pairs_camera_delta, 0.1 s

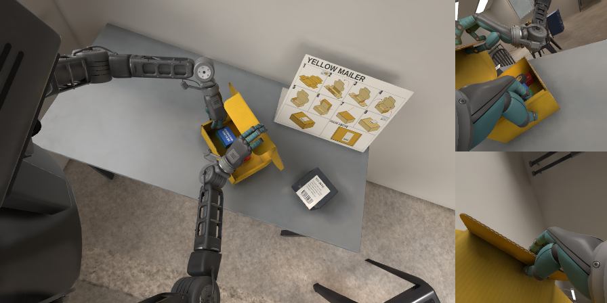R 106 -65 771, 79 -54 28, 10 -33 -94, 15, tips 15 32 124, 23 63 125, 6 63 126, -10 39 67. L -57 -113 961, -9 40 91, -51 -80 30, 3, tips 15 -37 124, 24 -55 126, 7 -55 125, -10 -44 58. Base. Camera 913, 14 -34 -93

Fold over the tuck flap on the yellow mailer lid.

R: position x=+1 y=+0 z=+1 rotation rx=+0.3 ry=+0.2 rz=+0.3 grip=+4 thumb thumb_x=+1 thumb_y=-3 thumb_z=+1 index index_x=+0 index_y=+0 index_z=+0 middle middle_x=+1 middle_y=+0 middle_z=+0 ring ring_x=+0 ring_y=+0 ring_z=-1 | L: position x=-5 y=+0 z=+8 rotation rx=+0.1 ry=-0.7 rz=+0.0 grip=-3 thumb thumb_x=+6 thumb_y=-39 thumb_z=-23 index index_x=-6 index_y=+23 index_z=-11 middle middle_x=-3 middle_y=+18 middle_z=-12 ring ring_x=+0 ring_y=+1 ring_z=+0 | base forward=+0 left=+0 turn_left=+0.0
